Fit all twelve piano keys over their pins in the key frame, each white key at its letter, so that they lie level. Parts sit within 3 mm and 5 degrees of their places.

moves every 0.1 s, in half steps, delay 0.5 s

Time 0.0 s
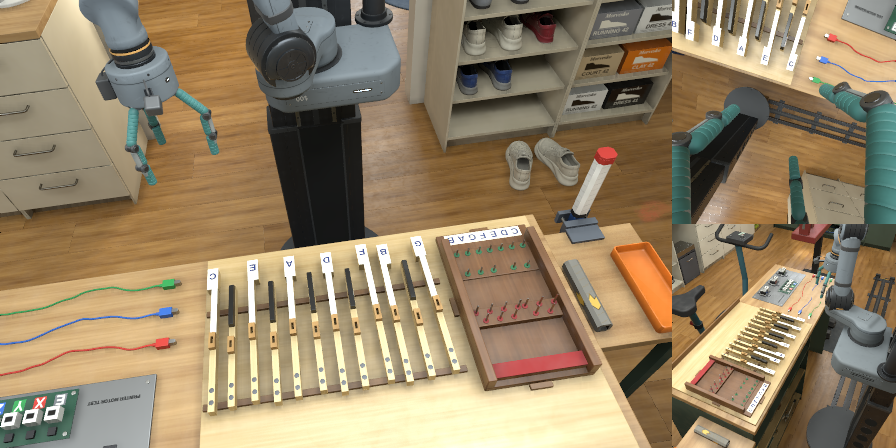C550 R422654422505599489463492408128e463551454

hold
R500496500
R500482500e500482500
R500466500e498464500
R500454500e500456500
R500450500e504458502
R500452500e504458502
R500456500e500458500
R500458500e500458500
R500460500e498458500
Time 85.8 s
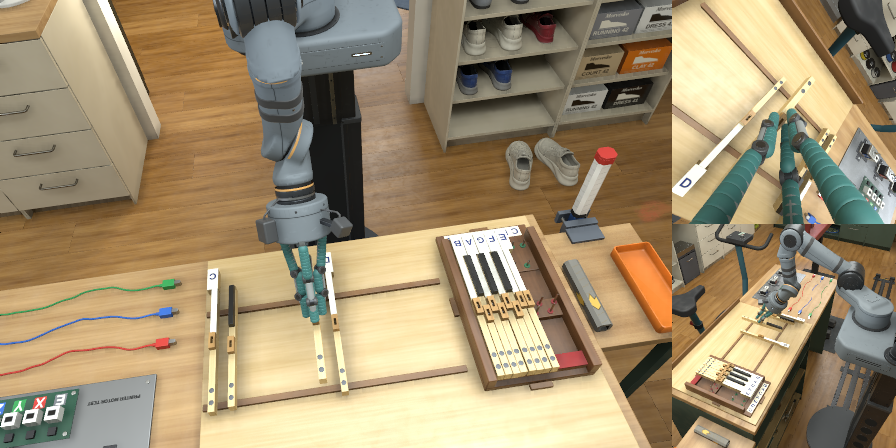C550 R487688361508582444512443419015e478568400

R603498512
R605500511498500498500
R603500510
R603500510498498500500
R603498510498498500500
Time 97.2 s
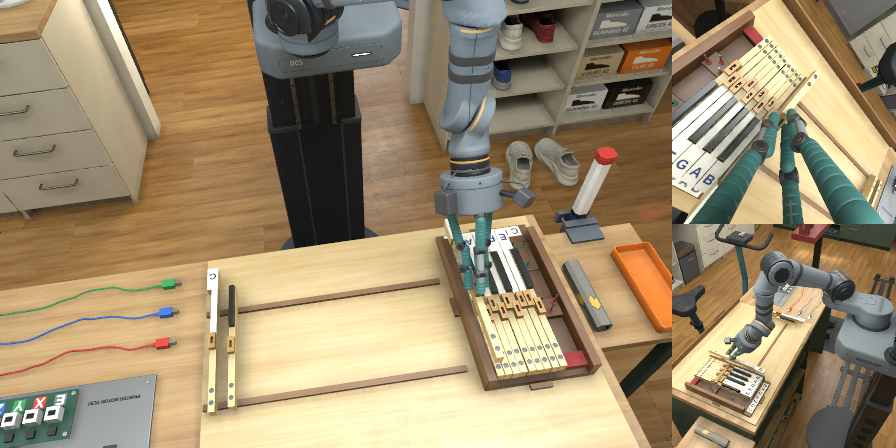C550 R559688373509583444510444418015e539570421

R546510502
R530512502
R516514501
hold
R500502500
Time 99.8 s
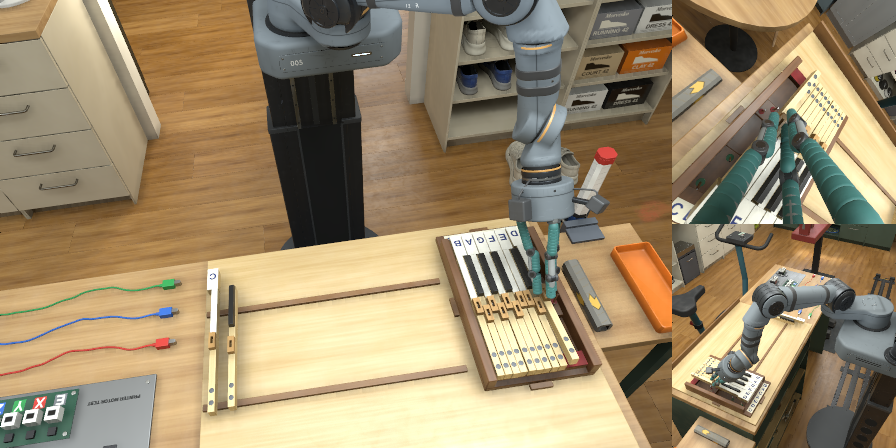C550 R589699376510581442510441420015e561584429

hold
hold
hold
hold
R492484501
R480470500
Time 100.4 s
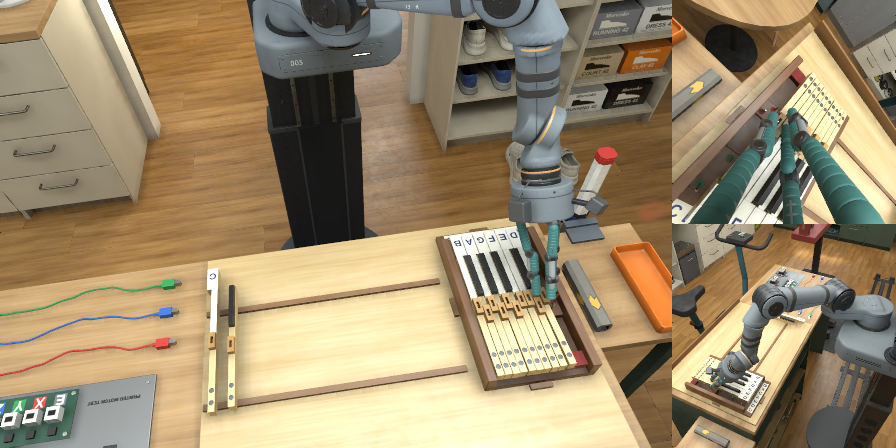C550 R589699376510581442510441420021e561585429

R455472496
R433484493
R411494491
R397500492
R391502493
R391502493502500502500
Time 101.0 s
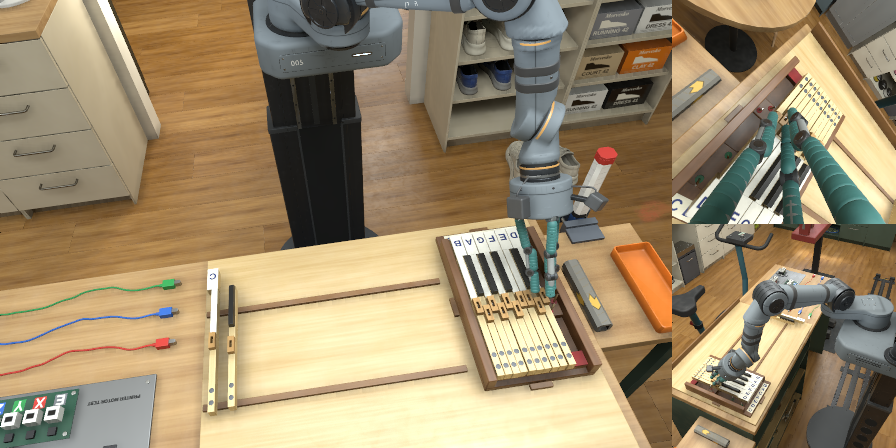C550 R587696376510581442510441420019e560582429

R391500493
R391500491
R391502491
R391502491
R391502493502502502500
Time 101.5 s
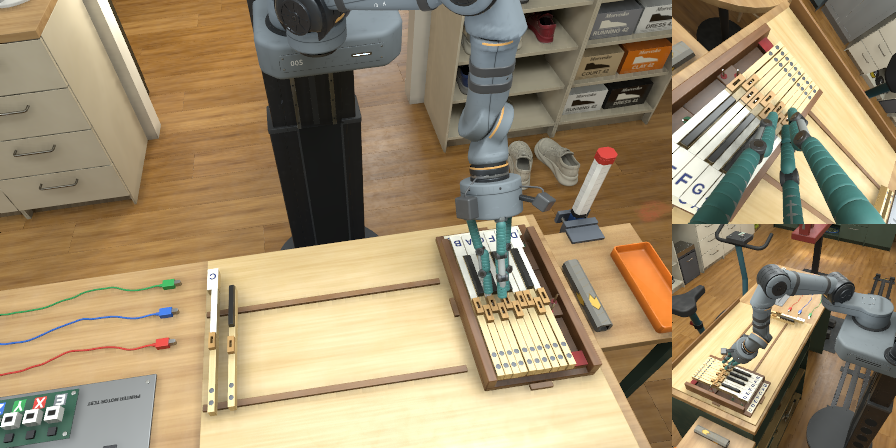C550 R563694374510581442510441420020e545576422

R389500493
R391500491e415502461
R391502491e410504459
R391502491e403506462
R391500491
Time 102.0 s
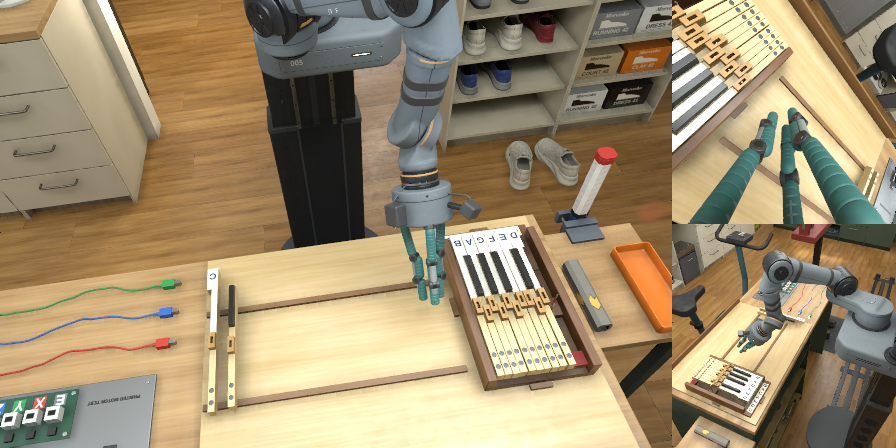C550 R533694371510581442511441420020e526575413

R389500491
R389500491
R389500491
R391500493
R391500491500500502500
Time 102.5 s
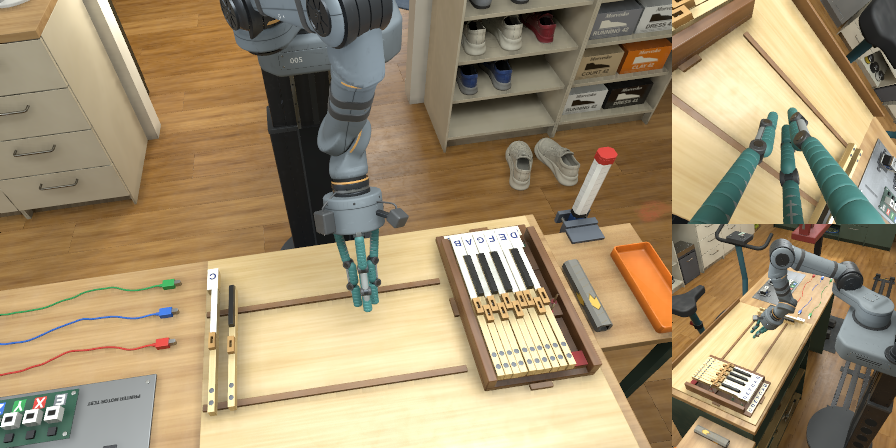C550 R504694368509581443511442419020e502575403

R391500491
R397500492
R407500494
R423502494
R437506495
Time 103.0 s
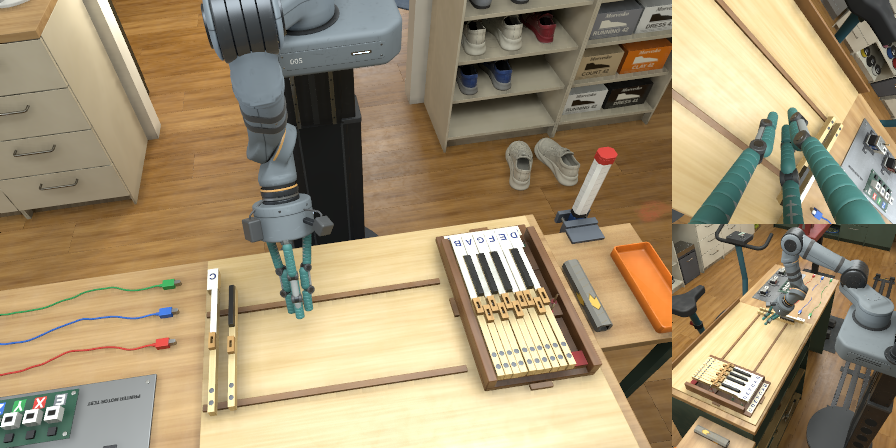C550 R474694366509582443511442419019e469576398

R458512497
R476514498
R488510499
R496504500502502502500
hold
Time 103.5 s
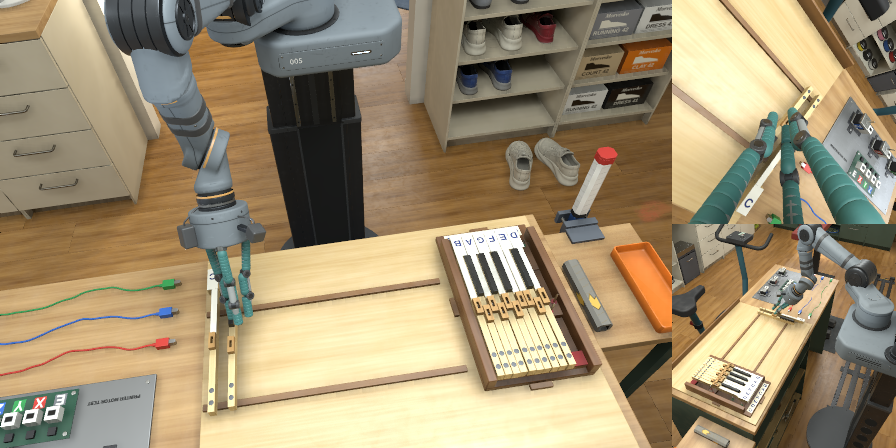C550 R448694364508582443511442419019e441575402

R502498500500500500500
hold
R500500500
R502504498500500500505
R507518487
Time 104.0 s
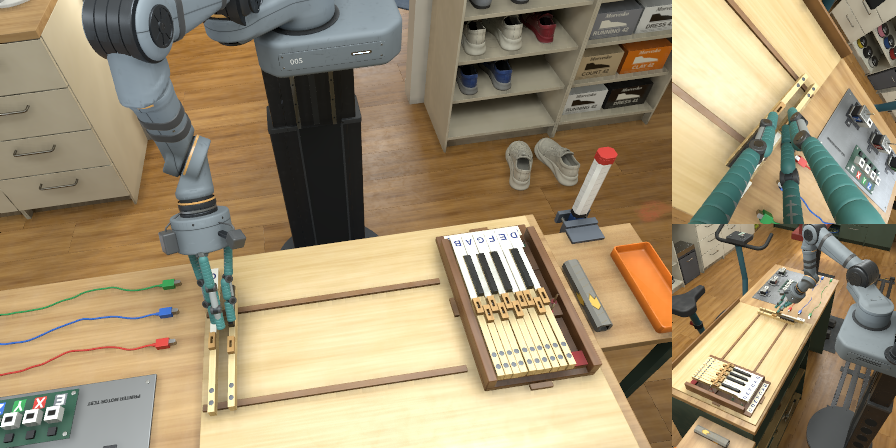C550 R441697363507582444511443418020e435577403

R510532477500500502500
R508536475
R506534477
R501528484
R501520490
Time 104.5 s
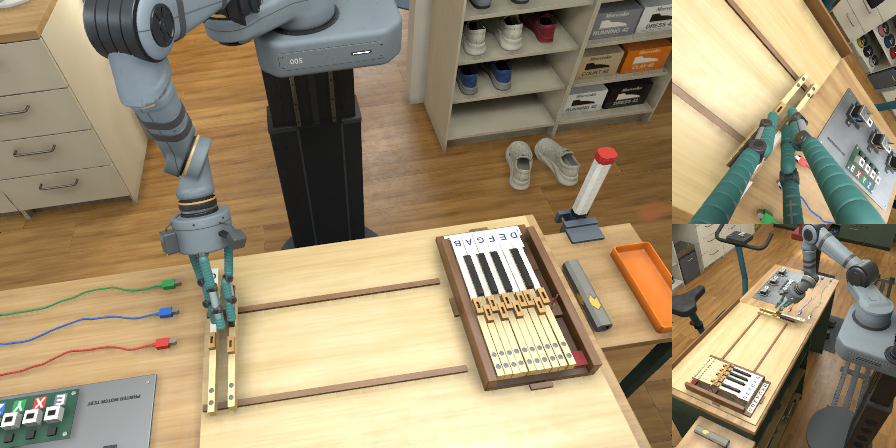C550 R441697363508582443511443419020e435577403

R502510494
hold
hold
hold
R500500502500500500487
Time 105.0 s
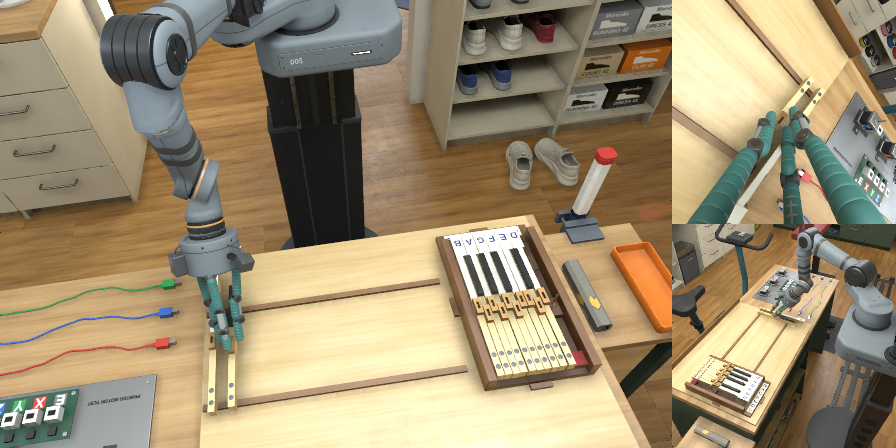C550 R443706357507582444511443418024e437586399

hold
hold
hold
hold
hold
hold
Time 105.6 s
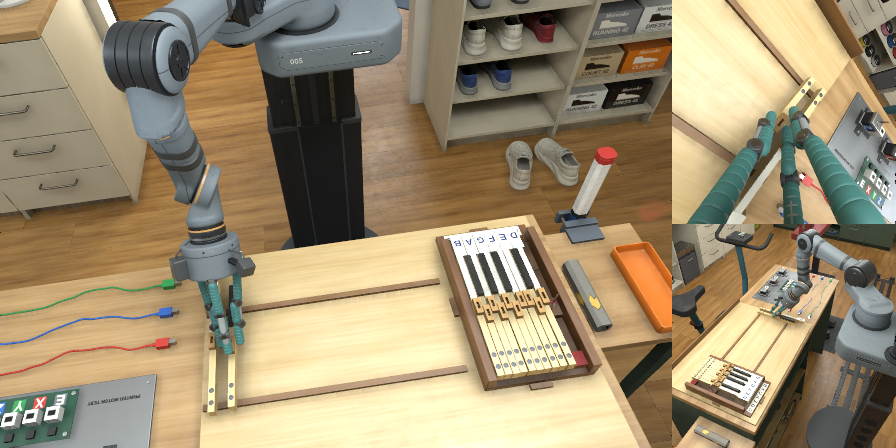C550 R443707357507582444511443419024e438587399

R498500500500500500506
hold
hold
hold
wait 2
R500486500
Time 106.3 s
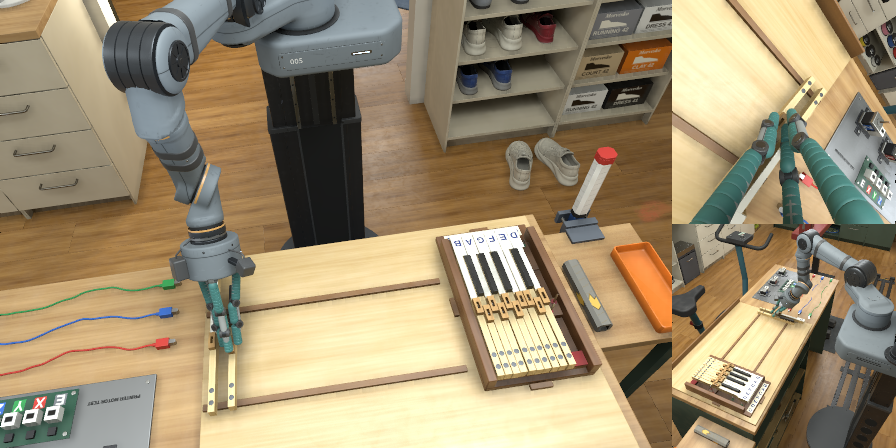C550 R443707357507582444511443419015e438587399

R500470500
R500452500
R504438502
R526434502
R554440504
R585462505
R603484508498500500500
